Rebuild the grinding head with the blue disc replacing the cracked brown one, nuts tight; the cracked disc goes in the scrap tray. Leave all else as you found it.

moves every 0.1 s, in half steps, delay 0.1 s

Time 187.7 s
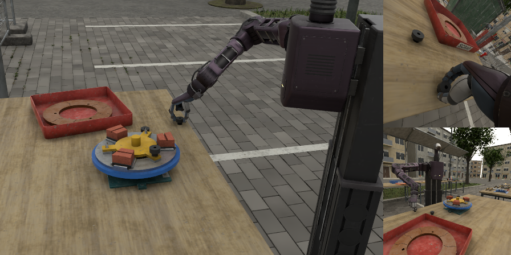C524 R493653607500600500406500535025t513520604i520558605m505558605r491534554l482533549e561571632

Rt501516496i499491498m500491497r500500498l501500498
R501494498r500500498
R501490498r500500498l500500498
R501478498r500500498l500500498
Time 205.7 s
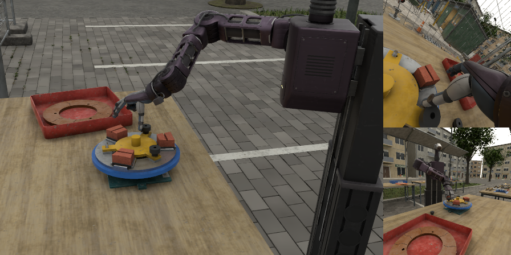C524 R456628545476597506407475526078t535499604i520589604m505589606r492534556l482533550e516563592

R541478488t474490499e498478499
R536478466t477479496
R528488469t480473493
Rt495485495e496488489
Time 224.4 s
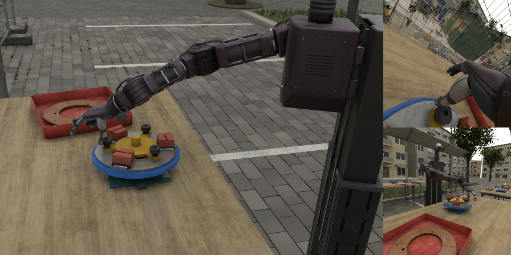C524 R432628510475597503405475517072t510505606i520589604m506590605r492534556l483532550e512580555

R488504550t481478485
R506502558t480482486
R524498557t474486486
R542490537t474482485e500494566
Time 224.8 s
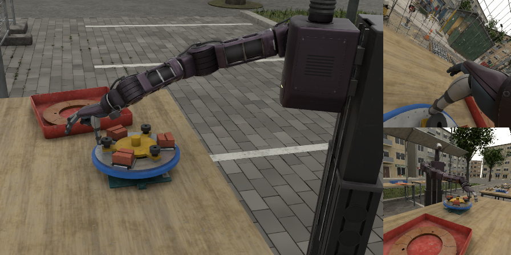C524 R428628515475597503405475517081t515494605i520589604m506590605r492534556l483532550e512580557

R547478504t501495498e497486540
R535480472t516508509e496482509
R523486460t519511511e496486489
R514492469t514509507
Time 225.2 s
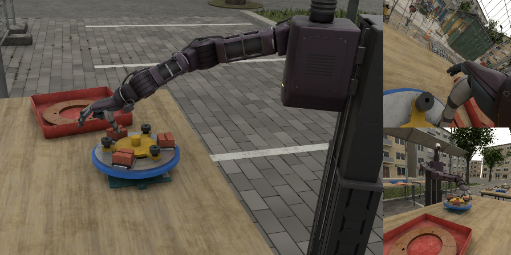C524 R436625519475597504405475516081t497480596i520589604m506590605r492534556l483532550e511578566

R508496488t507505503
Rt504502501
hold
R501502498
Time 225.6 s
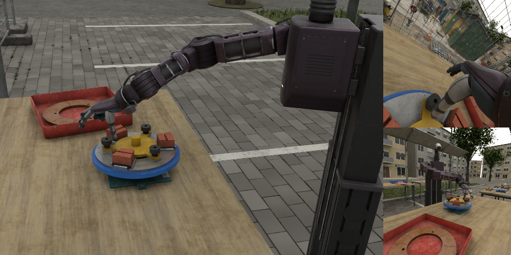C524 R437625515475597504404475515081t511489603i520589604m506590605r492534556l483533550e511578564

R503512497
R504522495
R489520486
R471510478
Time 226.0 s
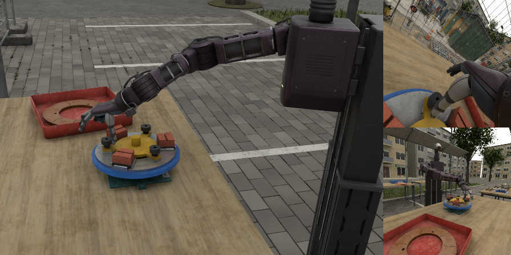C524 R438627514475597504404475515081t512489603i520589604m506590605r492534556l483533550e511579564

R462502482
R463500498t500504502
R470500521t500506503
R482500540t498507503
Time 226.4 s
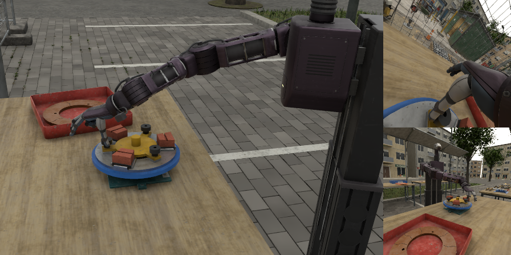C524 R431629511476597504404476515081t515485601i520589604m506590605r492534556l483532550e511579554

R501500547t494507502
R518500546t490506502
R532502535t483501500e501498560
R541502510t482493497
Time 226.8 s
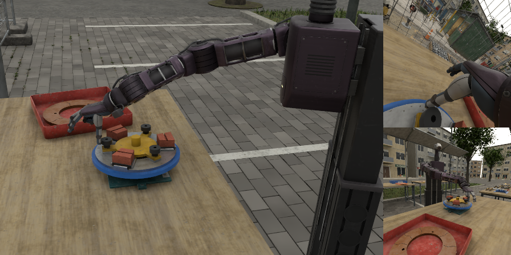C524 R429629518476597504404475516078t525499606i520589604m506590605r492534556l483533550e511580560

R538498480t487488495
R523500460t494488496
R500502456t501493498
R483500461t506496500
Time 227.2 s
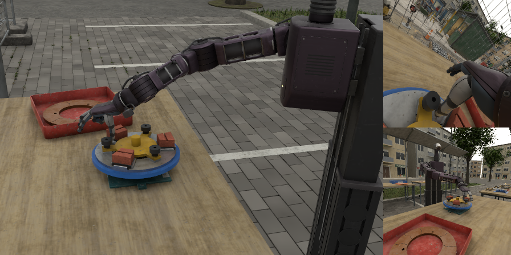C524 R436629517475597504404475515081t504491602i520589604m506590605r492534556l483532550e511580564

R471498478t509500502
R462500496t510504503
R467500520t506509504
R480500539t503512505
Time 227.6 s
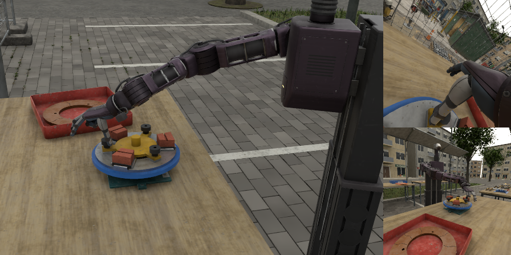C524 R431629511476597503404476515081t512480599i520589604m506590605r492534556l483533550e512580554

R500500548t498512504
R518500548t493511504
R530502536t486508503e502498558
R535504519t477499501
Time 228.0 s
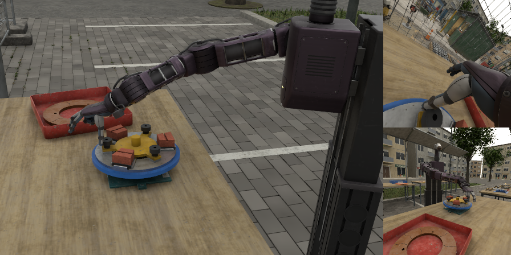C524 R430629516476597503404475516081t533496604i520589604m506590605r492534556l483533550e511580560

R536504494t474489499
R530504474t475477496
R513504458t482469493
R493502453t495467491
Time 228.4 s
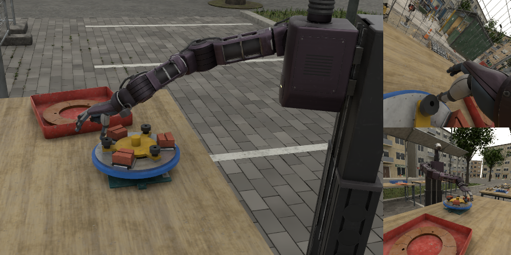C524 R434629518475597504405475517064t507513607i520589604m506590605r492534556l483533550e511580564

R476502467t507473492
R467500485t516484497
R471500511t519496502
R477500531t520503506
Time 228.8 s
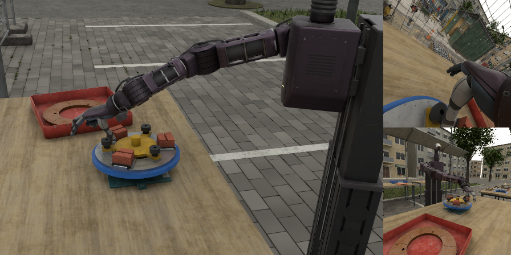C524 R432629512476597504404476515081t493476592i520589604m506590605r492534556l483532550e512580555

R489502539t522508508
R504504535t520514510e501494551
R519506520t517518510
R530504501t513521510
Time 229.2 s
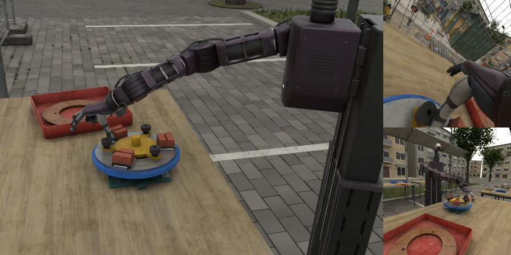C524 R431628519476597504404476514081t511473594i520589604m506590605r492534556l483532550e511579561

R527506479t508521508
R518504462t508518505
R499504453t508513503
R481502456
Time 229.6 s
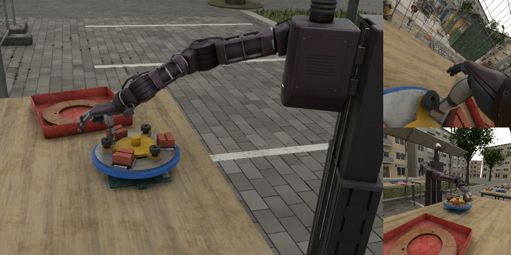C524 R436629517476597504404476514081t513489603i520589604m506590605r492534556l483532550e511580564

R465502475t507513503
R463500498t501508502
R475498521t494495499
R486496535t492490498
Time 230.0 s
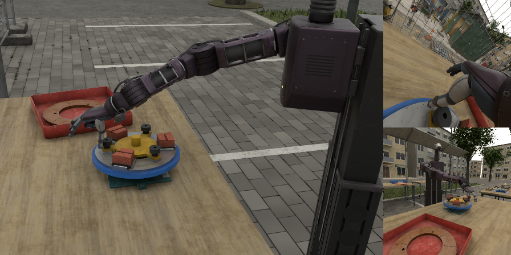C524 R430630512476597504404476515077t523500605i520589604m506590605r492534556l483533550e511580554

R504496539t491491498
R521494536t492492498
R536488523t491491497
R543480502t492487496e500488542
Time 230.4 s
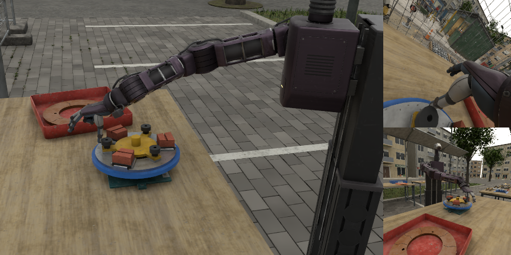C524 R429629519475597504404475515078t517499606i520589604m506590605r492534556l483533550e511580561

R540478475t495487495
R529482461t499493497
R515492467t502501500
Rt503503502
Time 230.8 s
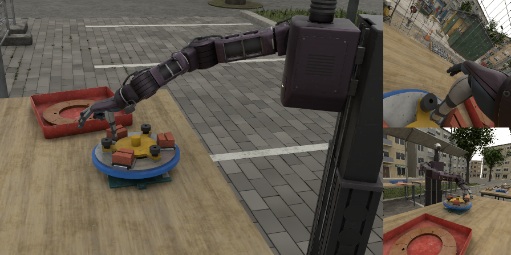C524 R437625516475597504404475515081t509486601i520589604m506590605r492534556l483532550e511578565

Rt501504502
hold
R505502498t501506502i500493502m500494500
R516520494498500490500t501513502i500483502m500488500
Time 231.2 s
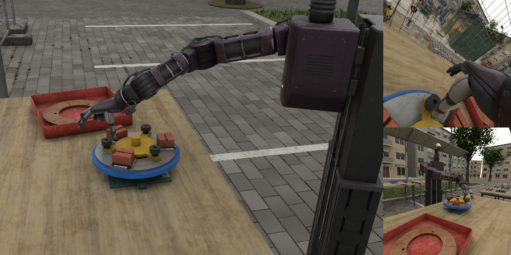C524 R437625515475597504404475515081t511489603i520589604m506590605r492534556l483532550e511578564

R528538493497500479500t501513501m500488500
R527532495497498474500t501511500i500489500m500488500
R518516495497498474500t500508499i500493499m500488500
R511506496497500479500t500504500i500497500m500495500
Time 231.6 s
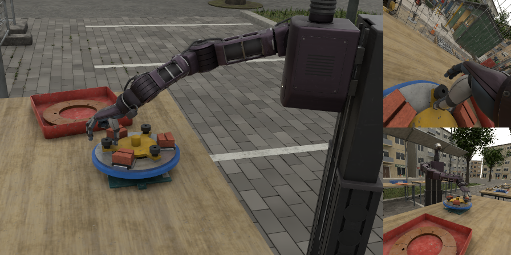C524 R442631514487599502402487515059t513503605i520573606m505577605r492534556l483533550e512580563

R508502497499494484500t500506500i500497500m500495500
R505500498500464491500t500506500m500499500
R502498501500432496500t500504500m500498500e501490545
R501498503500416500500t500505500i499496500m500496500r500500499
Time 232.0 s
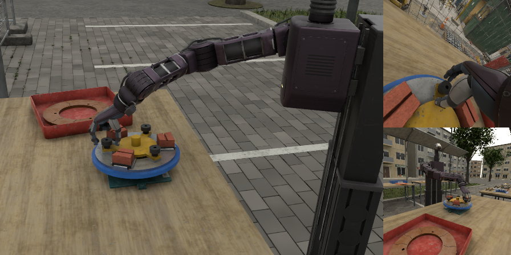C524 R443632513500600500400500504047t513510605i520568606m505569605r492534556l483532550e511580564

R502498501499412502500t500499500i500499500m500499500r500501500
R503500499499412502500t500499500r500501500
R501498498500414500500i500502500r500500501
R500498500500416500500
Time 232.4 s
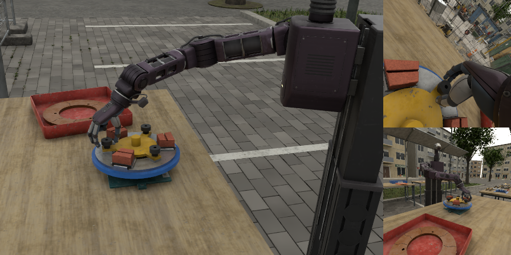C524 R444632513500600500416500445043t512511605i520566606m505567605r492534555l483533550e512579571

R501498498500418500500
R504500495499442502500
R505500494499472502500
hold
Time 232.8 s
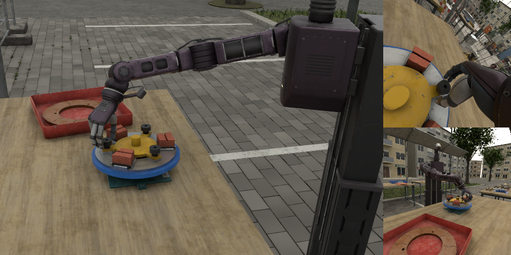C524 R443632513500600500456500410045t512511605i520568606m505568605r492534556l483533550e511580562

R502498501
Rt500504500i500497500m500496500
R502500501502502501500t500512500i500488500m500488500
R504498502t500512500i500488500m500488500
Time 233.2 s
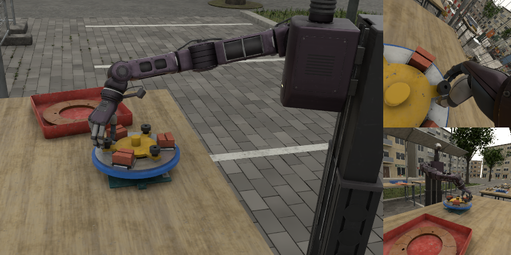C524 R443632513500600500459500409043t512511605i520567606m505567605r492534556l483533550e511580561

R504498502t500511500i500488500m500488500
Rt500499500i500498500m500499500
Rt501510497i499493498m500494497r500500499
R502500501t503525491i498487495m499488494r500500497l500500498
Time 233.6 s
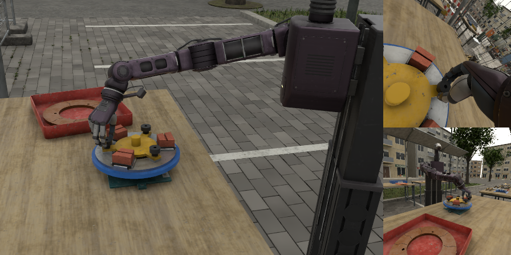C524 R444632514500600500459500409026t512519605i520558606m506558606r492534556l483533550e511580562

Rt504536484i497481493m499482492
Rt504534485i497481493m499483492
Rt505534484i497479492m499482492r500500498l501500498
Rr500500498
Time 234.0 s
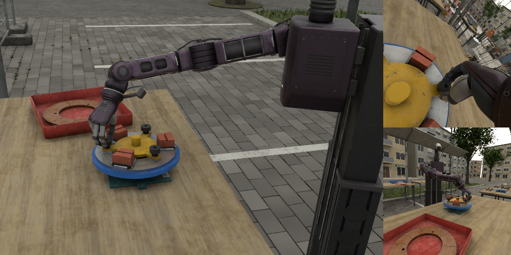C524 R444632514500600500459500409022t512522604i519557606m505557605r492534553l482533548e511580562

Rr500500498l501500498
R502498501
Rt504534484i499478492r500500498l500500498
hold
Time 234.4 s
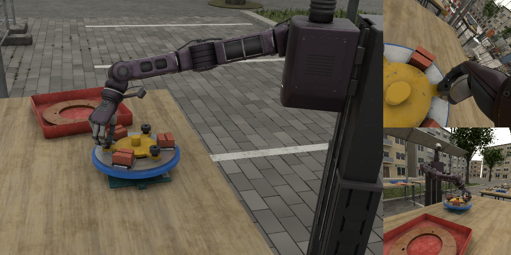C524 R444632514500600500459500409022t513522604i518558606m503556605r492534551l483533546e511580562

hold
R503498499500514500500t503533484r500501498l500501499
R503498497500530500500
R504498495500544500500
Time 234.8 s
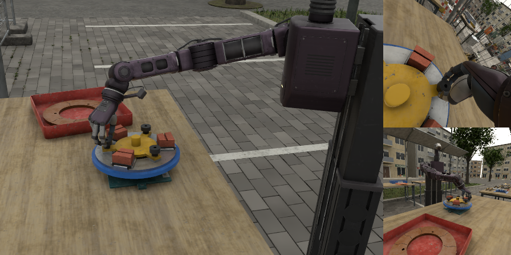C524 R443632514500600500452500412021t512522604i521557606m504555605r492534549l483533544e512580563

R504498495500554500500e500486538
R504496495500560500500t507534484r499501499l500501499
R503496495500562500500
R503498495500560500500
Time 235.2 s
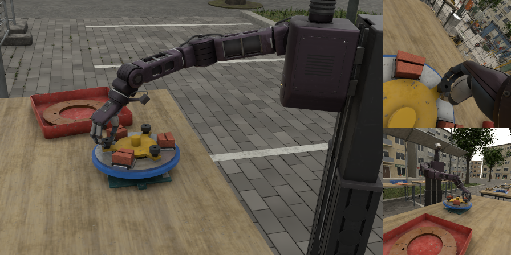C524 R444632514500600501422500437021t509522604i521556605m504555605r492535548l482534543e512578571

R503498495500560500500
R501498494500562500500
R500498496500564500500
R500498496500562500500t509535484r500501499l500501500
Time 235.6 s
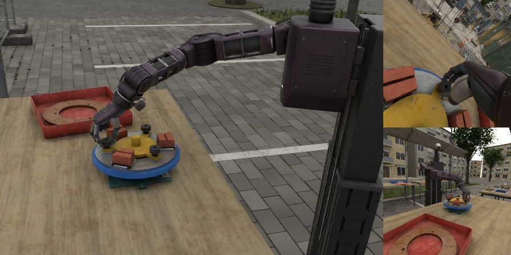C524 R444632513500600501403500477021t509522604i521555605m504555605r491535548l482535543e511577569

R500498496500562500500
R498496495500562500500
R498496495500562500500
R498498495500562500500t511535484m501484493
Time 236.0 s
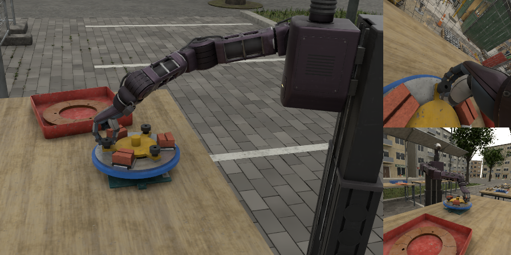C524 R443632513500600500402500520021t509521604i521555605m504555605r491536547l482535543e511578561

R497498497500562500500
R497498497500562500500e507486417
R498498495500558500500e511476410
R498496495502538501500
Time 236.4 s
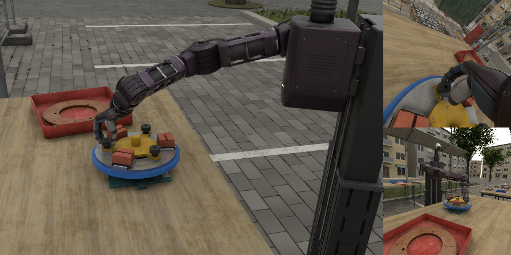C524 R443632514500600500420500560021t509521604i521554605m506555605r491536547l482535543e512577547

Rt513536484m499485494
hold
hold
R499500497
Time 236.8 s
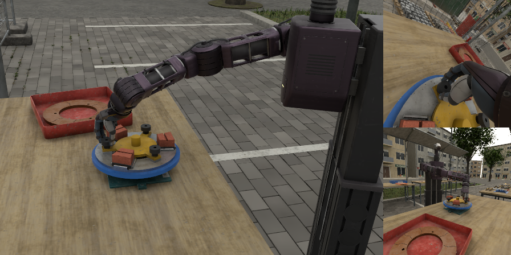C524 R443632514500600501427499569022t510520604i521554605m505555605r491536547l482535543e513575539

hold
R499500497
hold
Rt508523493i497488496m500491496
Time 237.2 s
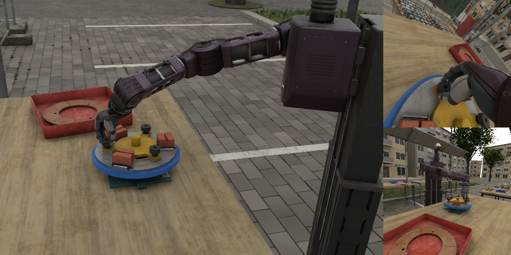C524 R443632514499600501427499569022t511520604i521554605m505554605r491536547l482535543e513575540

Rt501504499i499498499m500499499
Rt499498500i500502500m500502500
Rt500497500i501504500m500504500
Rt501494499i501508500m500508500r500499501l500499501
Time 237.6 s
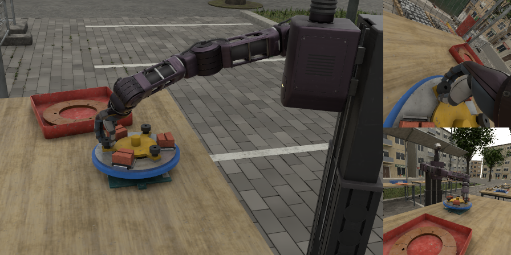C524 R443632514499600501427499569026t510517604i521556605m505556605r491536547l482535543e513575540

Rt503491499i500512500m500514500l500500502
Rt502493500i499509500m500510500r500498505l500499503
Rt501497500m500505500r500499504l501498505
Rt500501501i499501500
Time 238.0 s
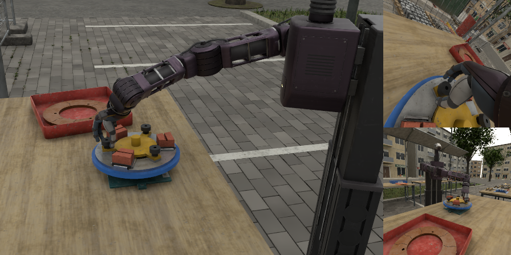C524 R443632513500600501427499569046t512509604i521567605m505568605r492534550l482535545e513575539

Rr500500502l500500502
Rr500500502l500500501
Rl500500501
Rr500500502l501499502
R504496502
R505496503500488500500r500500502e490486531
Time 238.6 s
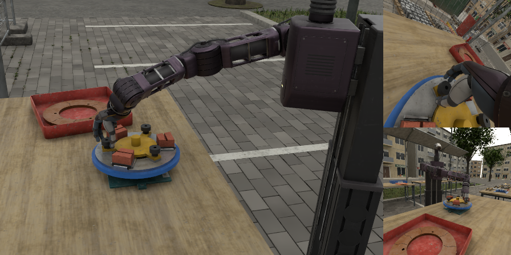C524 R443632514500600501427499569045t512511605i520567605m505568605r492534554l482533549e513575539

R504496502500456500500
R503500503498426499500
R504500502498414499500e492508602
R504498502498412499500e502520591
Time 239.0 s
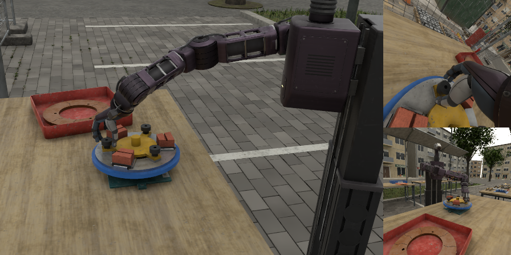C524 R443632514500600501411500546045t512511605i520567605m505568605r492534556l482533550e510573552

R503496499500412500500
R501498498500412500500
R501498498500414500500
R500498500498416499500
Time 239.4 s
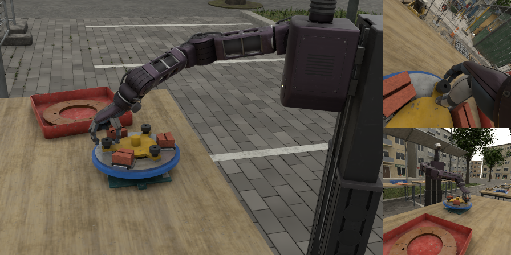C524 R444632514500600501401500483045t512511605i520567605m505568605r492534556l482533550e511576568

R500498500498418499500
R501498498500416500500
R501500498502416501500
R501500498499424502500
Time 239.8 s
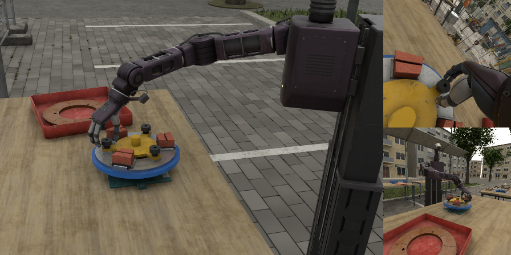C524 R443632514501600501429501430045t512511605i520567605m505568605r492534556l482533550e512577570

R504500495499452502500
hold
hold
R502498501500500500500t500501500i500499500m500499500
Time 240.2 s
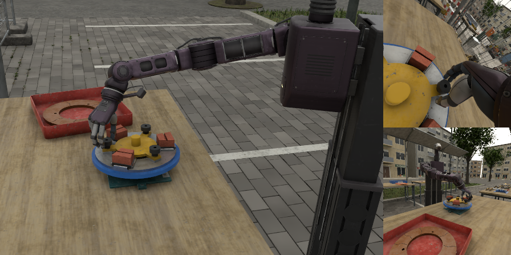C524 R443632514500600500458500409045t512511605i520567605m505568605r492534556l482533550e511579562

R501500498t500512500i500488500m500488500
R503500495
Rt500512500i500488500m500488500
Rt501502499i499498499m500500499
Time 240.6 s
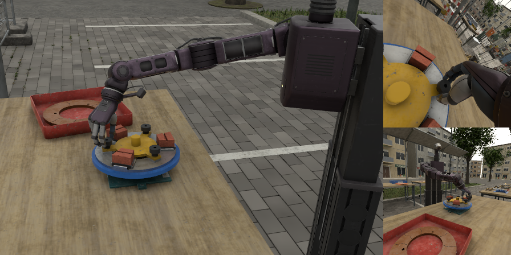C524 R443632514500600500458500409029t512519605i521560606m505560605r492534556l482533550e511579562

Rt502515495i498493498m500495497r500500498l500500498
Rt504528488i498487495m500489494
Rt504533485i498483494m500485493r500500497
Rt504531486i498482494l501500498
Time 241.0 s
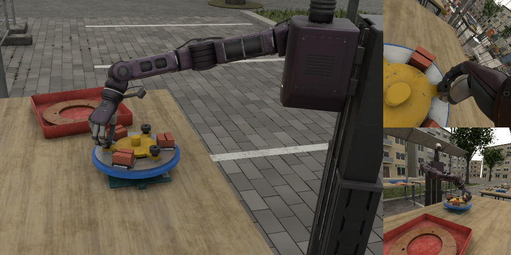C524 R444632514500600500458500409024t513522604i520559605m505558605r492534554l482533549e511579562

Rt504532486i497480494m500483494r500500498
Rr500500498l501501498
Rm499483493r500500498l500500498
R503498497
Rt504533485r500500498l500500498
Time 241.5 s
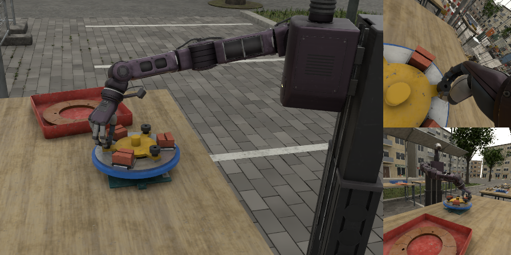C524 R444632514500600500458500409023t513522604i521557605m505557605r492534551l483533546e511579562

hold
hold
R503498497500512500500r500501498l500501499
R503498497500526500500
R503498497500538500500
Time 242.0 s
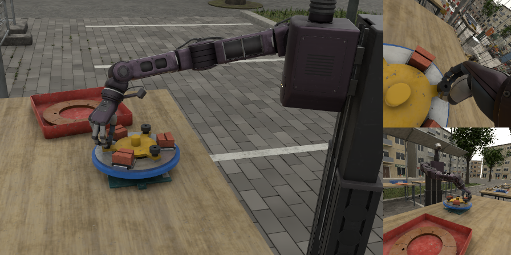C524 R444632514500600500455500411022t512522604i521557605m504557604r492534549l482533544e511579563

R504498495500546500500e501484536
R504498495500548500500
R502498496500548500500t510530487i496484494m501486494r500501499l500501499
R502498496500550500500t512525491i496487496m501488496
